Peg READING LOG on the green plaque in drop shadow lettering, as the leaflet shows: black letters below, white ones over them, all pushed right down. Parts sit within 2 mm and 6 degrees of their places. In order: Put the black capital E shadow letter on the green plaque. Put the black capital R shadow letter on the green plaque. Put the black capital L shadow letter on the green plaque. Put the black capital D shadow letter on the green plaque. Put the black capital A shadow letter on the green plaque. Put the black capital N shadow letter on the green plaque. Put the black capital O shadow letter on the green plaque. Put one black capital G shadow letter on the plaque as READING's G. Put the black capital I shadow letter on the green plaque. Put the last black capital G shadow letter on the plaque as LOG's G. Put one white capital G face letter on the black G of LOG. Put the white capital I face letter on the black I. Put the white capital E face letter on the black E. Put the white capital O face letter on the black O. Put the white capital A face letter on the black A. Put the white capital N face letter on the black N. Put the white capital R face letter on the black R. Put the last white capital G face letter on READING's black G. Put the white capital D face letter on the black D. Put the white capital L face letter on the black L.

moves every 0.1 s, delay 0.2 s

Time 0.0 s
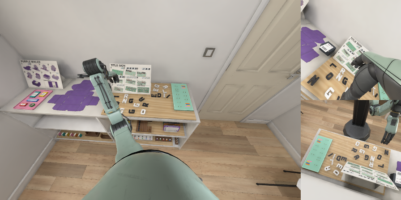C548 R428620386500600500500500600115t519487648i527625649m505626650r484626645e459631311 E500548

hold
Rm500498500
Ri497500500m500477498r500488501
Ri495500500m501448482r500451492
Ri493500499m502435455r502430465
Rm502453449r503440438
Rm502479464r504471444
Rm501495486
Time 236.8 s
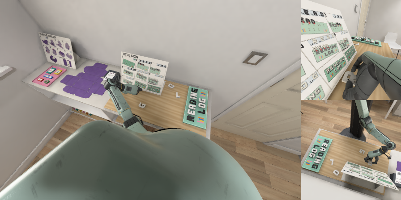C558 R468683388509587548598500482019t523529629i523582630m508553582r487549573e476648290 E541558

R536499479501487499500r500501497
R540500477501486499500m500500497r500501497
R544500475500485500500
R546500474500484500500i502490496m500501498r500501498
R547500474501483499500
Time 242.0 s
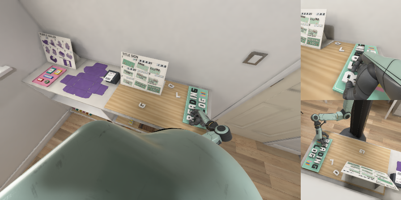C558 R577689323450585517533500594020t522529630i523582631m508554577r487551568e523663249 E541558

Rt500503499i500496499
R500500500t500501500i500499500
R500499500t500499500i500501500
R500498500
R500497500t500498500i500501500
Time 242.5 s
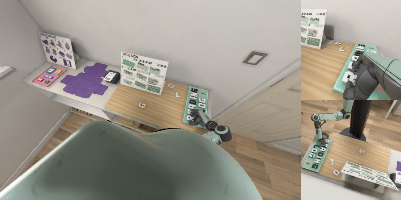C558 R577689323450585517533500594020t522528629i523582631m508554577r487551568e523663249 E541558

R500493500t500497500i499504500m500499505r500499504
R498488501t500496500i499505500m500500507r500499506
R487486504500500498500t500498499m500500507r500499506
R474486508499500496500m500500507r500499507
R460489513498501494500m500499506r500499506
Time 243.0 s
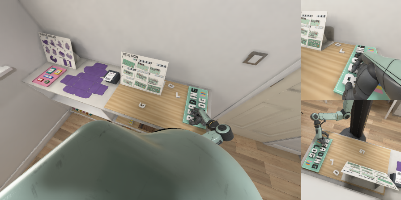C558 R575684323451586517533500594026t522525629i522587631m508553583r487550573e522664249 E541558

R452494515497502493500
R450498515497502493500m500500502r500499502
R453499515498501493500
R457499514498501493500m500500501
R459500513498501494500
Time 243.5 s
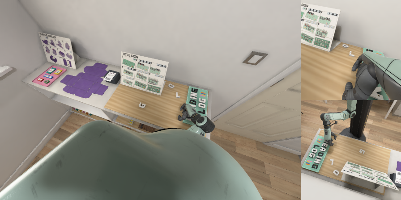C558 R551681331464592513536500593026t522525629i522588631m508552589r487548580e507665241 E541558

R461500513499501495500
R463500512499501495500
R464500511498501495500
R464499511498501495500
R465500511498501496500
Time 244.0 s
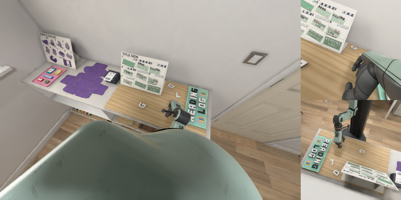C558 R530682338475596510538500592026t522525629i522588631m508552590r487548580e502665233 E541558

R465500512499501496500
R464499512499501495500
R464499512498501495500
R464500512497501495500
R462501513497501495500
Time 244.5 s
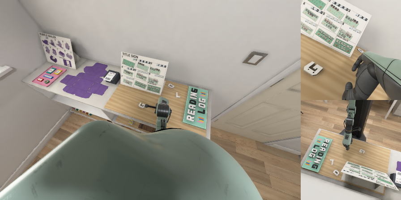C558 R510681344486599507541500591026t522525629i522588631m508552590r487548580e506665235 E541558

R459501514497501495500
R457504514497501494500
R456511514497501494500
R460519513497501495500
R477526507
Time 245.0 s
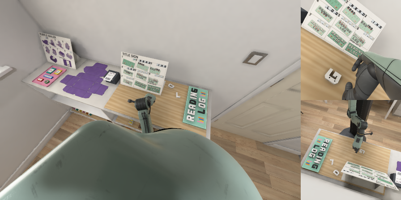C558 R486685352499600501544500590026t522525629i522588631m508552590r487548580e504665248 E541558

R492526502
R500518499
R501509499
R501504500
hold
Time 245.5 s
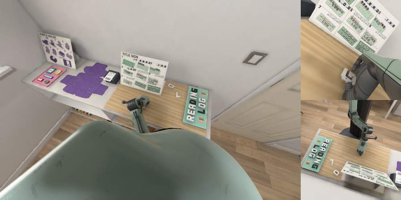C558 R482695354500600499544501590026t522525629i522588631m508552590r487548580e503665249 E541558

hold
hold
hold
R500500500500500499500
hold
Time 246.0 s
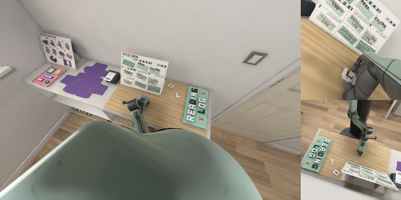C558 R482695354500600500544500590026t522525629i522588631m508552590r487548580e503665249 E541558

hold
R499499500t500502500i500497499
R498498500t500506500i501494499
Rt500509500i501495500
Rt500509500i500495500
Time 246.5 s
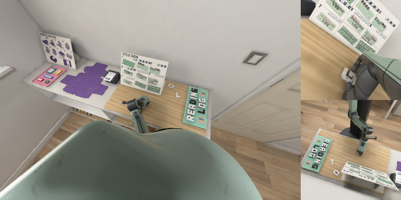C558 R482695354500600500544500590023t522527629i522585630m508552590r487548580e503665249 E541558

R500497500t500497500i500499500
R501491500t501499499i501495498m500500499r500500499
R503481501t501503498i502492497m500499496r500500496
R507474502t500507497i501492497
R523475507500499500500t500508497m500500496r500500496
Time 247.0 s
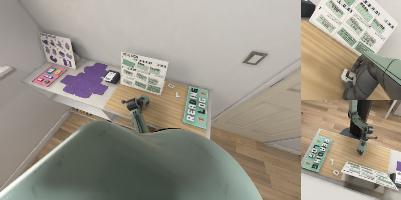C558 R482690354500600500544500590019t523528629i523581630m508552588r487548578e503665251 E541558

R540481513t500510497i501491497m500500496r500500497
R549489516500499500500m500500496r500500497
R552496516500499500500m500500496r500501497
R551499516500499500500m500500496r500501497
R551500516
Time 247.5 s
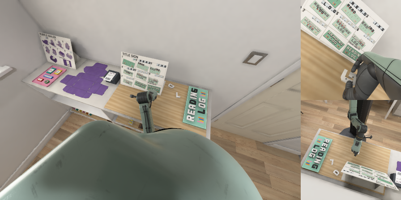C558 R503682360500600499542501591019t523529629i523582630m508552582r487548573e504664256 E541558

R551500516500499499500m500500497r500501497
R551500516501498499500
R551500516m500501498r500501498
R551500516501499499500
R551500516500499499500m500502498r500502499
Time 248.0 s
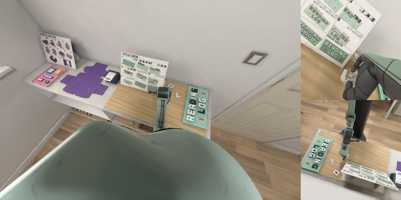C558 R534682370500600500539501592019t523529629i523582631m508552577r487550569e511662264 E541558

R551500517500499499500
R551500517
R551500516501499500500
R551500516501498500500
R551500516
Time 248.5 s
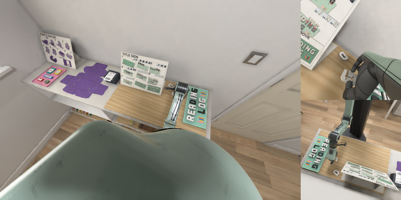C558 R560682378499600499537501593020t523529629i523582631m508554576r487552568e522658276 E541558

R551499516500499499500
R551500516
R551501517501499499500
R549502516
R542505514501499500500
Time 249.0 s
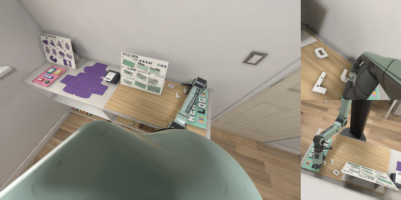C558 R592682388500600499534501594020t523529629i523582631m508554576r487552568e538648289 E541558

R533508511
R518510506501500500500
R504511502501500500500
R498507501501500500500
hold
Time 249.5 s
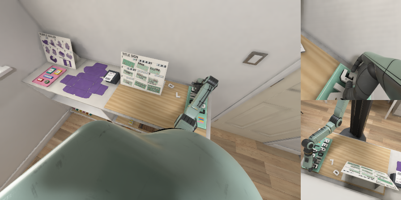C558 R604686391498600500533501594020t522529629i523582631m508554576r487552568e547640294 E541558

hold
hold
hold
hold
hold
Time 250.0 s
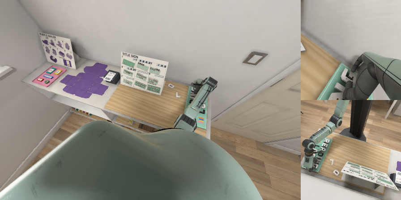C558 R603687392498600500533500594020t522529629i523582631m508554576r487552568e547641294 E541558

R500500500501500503500
R501500501502500505500
R502501501
R501503501500499501500
R500504500
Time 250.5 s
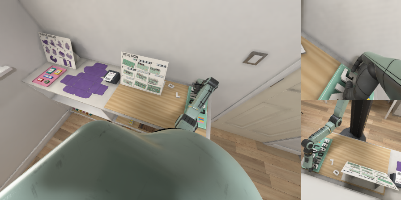C558 R603687392494600502533500594020t522529629i523582631m508554576r487552568e548640294 E541558

R500503500
hold
hold
hold
R500502500500501501500
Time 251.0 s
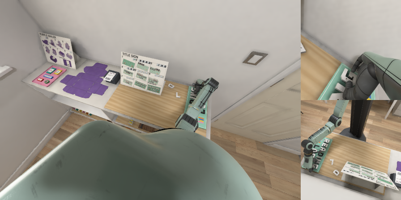C558 R603688392494600502532501595020t522529630i523582631m508554576r487552568e549639294 E541558

R500504500500500502500
R501503500500500502500
hold
hold
R500501500t500505498i501495498
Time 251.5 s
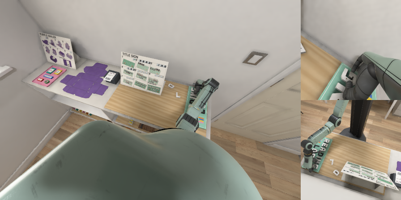C558 R604689392491600502533501594020t522529629i523582631m508554576r487552568e550639295 E541558

R500500500t501500500i500499500
R500499500t500499500i500501500
R500497500
R499493500500500498500t500498500i500502500
R498489501499499496500t499496500i499505500m500499505r500498504
R492487502499496495500t499494501i499507500m500499507r500499506
R486486504499492495500t496492507i498509506m500500507r500499506
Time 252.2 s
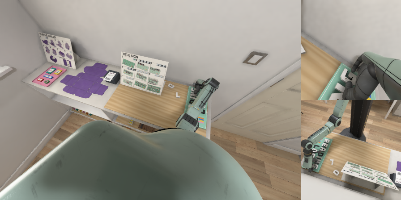C558 R603686392494600501532501595023t523526629i523584631m508554576r487551568e549639295 E541558

R479490507499487496500t496494506i498507506m500500507r500499506
R474494509500483498500t497497504m500500507r500498505
R473498509500483500500r500498505
R473500509500483500500
R473500509500482500500m500500501
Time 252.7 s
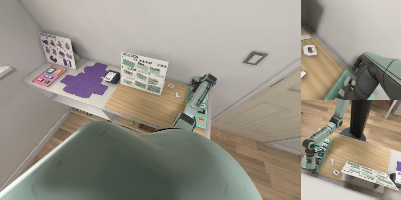C558 R593682396500600500511500599035t518519635i520594637m508553588r487549577e546640296 E541558

R473499509500482501500t502500500
R472499509500483501500
R472500509500483501500
R473501509500482501500
R473500509500482501500
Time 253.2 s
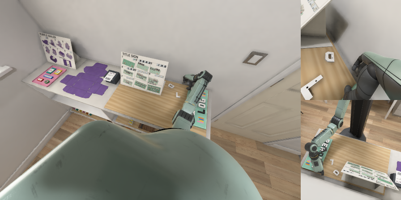C558 R578682401501600500477500597035t520519635i520594637m508553589r487548579e544637301 E541558

R473499509500483500500
R473500508500483500500
R473500509500483501500
R473502509500483501500
R472507509500483500500
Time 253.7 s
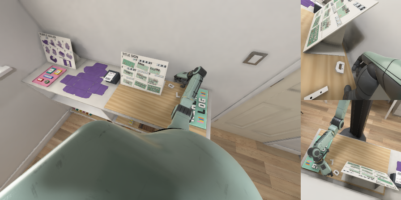C558 R563682406501600500446500584035t520519635i520594637m508553589r487548580e542631308 E541558

R475515508500484500500
R483522505500489501500
R494525502
R499520500500499500500
R500511500
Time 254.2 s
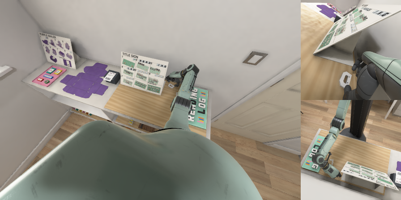C558 R551690409500600499426500567035t520519635i520594637m508553589r487548580e541623316 E541558

hold
hold
hold
hold
hold
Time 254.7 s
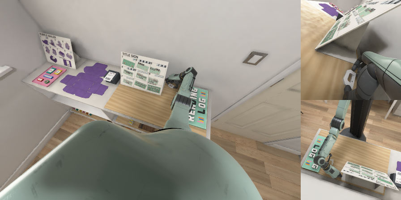C558 R551694410500600500425500566035t520519635i520594637m508553589r487548580e541623316 E541558

R500502500t501503494i501496494
R500503500t502505493i502495493
Ri501495495
R500499500t500501503i500499502
R500496499t499502504i500497503m500500498r500500498
R500492499i500497502m500500496r500500496
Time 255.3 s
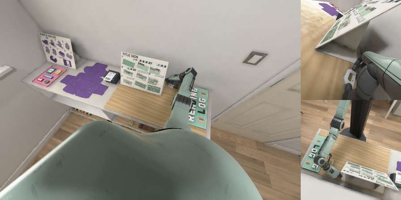C558 R551695410500600500425500567030t522523629i522590631m508553589r487548580e541622317 E541558

R501483499t500503498i500497498
R502474498500501500500t501504497i501497497m500500496r500500497
R509477490500506500500i501496497m500500496r500501497
R516484480500510500500t500505498i501495498m500500496
R520489475500512501500t500506498m500500497r500501497
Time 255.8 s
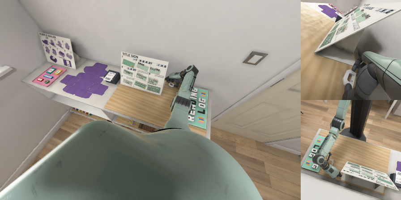C558 R551686409500600500427500568029t522523632i522590632m508553584r487548575e541628312 E541558

R524493471499514501500t500507498i501494498m500500497r500501497
R527498467499516500500i501493498
R528501466499517500500t500508498m500500498r500501498
R528501466499518500500
R528501466499517500500t500509498i501491498m500501498r500501498
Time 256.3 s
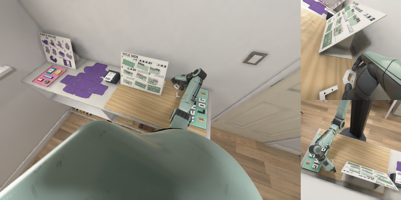C558 R564681393500600500447500585030t522522631i522590632m508553579r487550571e541642296 E541558

R528501466499517500500
R528500466500517500500
R528500466500517500500i501491497m500500498r500501499
R528501466499517500500
R526501468499516500500
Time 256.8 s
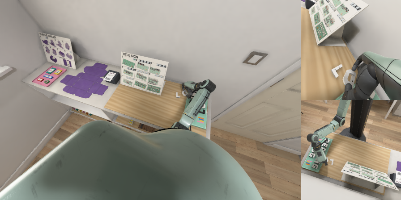C558 R579681374500600501478499598030t521522631i522590632m508554577r487551569e539651281 E541558

R522500474499513499500
R515500482499514499500
R507501491499523500500
R502501498499532500500
R499500501499535499500
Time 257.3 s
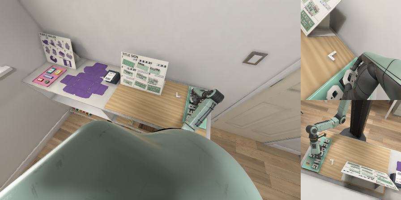C558 R591682360500600500509500600030t521522631i522589632m508554576r487552568e536656272 E541558

R499499501500536499500
R499500501500536499500
R499500501500535499500
R499500501500535499500
R499500501499536499500
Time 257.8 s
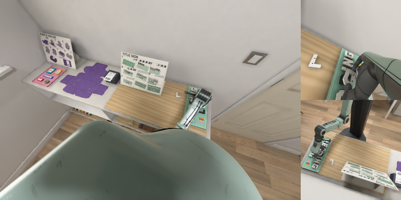C558 R591682360499600500570500572030t521522631i522589632m508554576r487552568e527658271 E541558

R500500502499537499500
R500500502499538500500
R500500501499538500500
R499500501499539500500
R499501501499537500500
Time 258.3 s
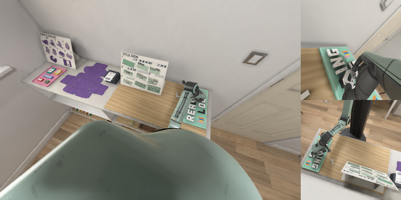C558 R591682360499600501600500509030t521522631i522589632m508554576r487552568e526654282 E541558

R499506501501522499500
R499511500503507499500
R499510499503501499500
R500506499
hold
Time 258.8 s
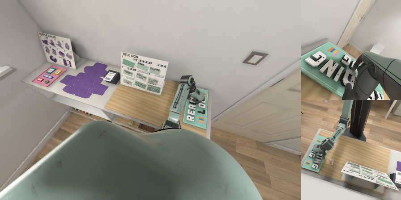C558 R591685360501600504594500467030t521522631i522589632m508554576r487552568e527652288 E541558

hold
hold
hold
hold
hold
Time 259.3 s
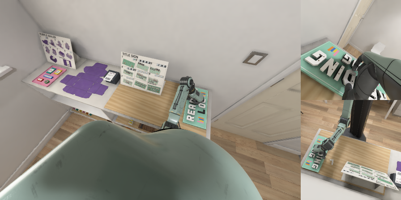C558 R591686360502600505594500467030t521522631i522589632m508554576r487552568e527652288 E541558

hold
R500501499
hold
R500502498
R500503498
R500503499
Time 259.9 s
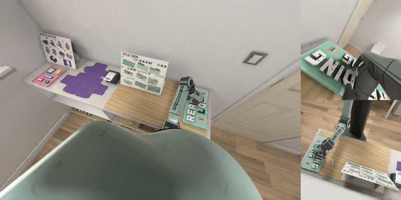C558 R591687360502600505594500467030t521522631i522589632m508554576r487552568e526652287 E541558

R500503500
hold
hold
hold
R500502500501500500500
R500504500
